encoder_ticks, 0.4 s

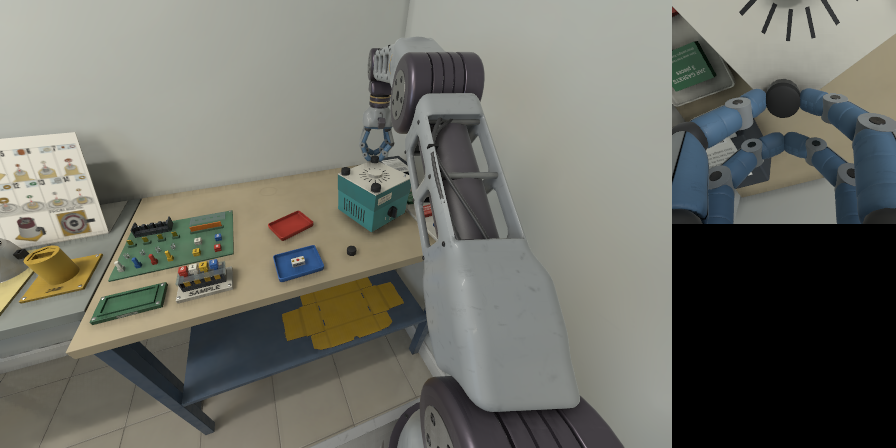R joints 17 53 43 0 84 -89, 1018 -215 171, 0 0 -100, 32 95 0, 22, tips 19 -19 146, 18 19 147, -18 5 142, -18 -6 142. Torso joints 319. Base. Head -19 39. Camera 321 162 502, 74 -26 -63, -33 -94 0
2241,2651,2539,2050,3005,1041,22,19,-19,146,18,19,147,-18,5,142,-18,-6,142,319,0,0,2048,1830,2489

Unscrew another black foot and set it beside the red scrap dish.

2230,2640,2556,2048,2995,624,6,19,-1,139,18,-7,135,-18,-6,136,-18,5,136,319,0,0,2048,1830,2489
